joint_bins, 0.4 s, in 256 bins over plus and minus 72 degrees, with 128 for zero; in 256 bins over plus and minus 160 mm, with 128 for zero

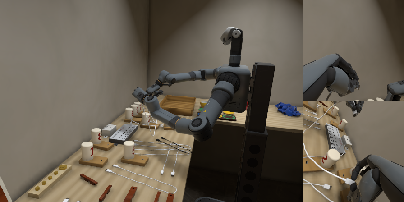R joints 54 63 -57 113 63 -52 13, 610 -118 153, 11 -6 -99, 67 74 3, 0, tips 17 33 108, 25 55 108, 6 45 63, -14 43 57. L joints 14 53 -30 110 -13 4 114, 600 100 258, 32 -87 -37, -83 -6 -56, 0, tips 19 -43 122, 24 -55 123, 6 -55 125, -14 -44 56. Torso joints 695. Base. Camera 43 1438 607, 33 -91 -26, -94 -35 3

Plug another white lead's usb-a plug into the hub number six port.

128 128 128 127 128 128 127 0 128 128 128 128 128 128 128 128 128 128 128 128 129 128 127 128 128 128 128 0 128 128 128 128 128 128 128 128 128 128 128 128 128 128 128 128
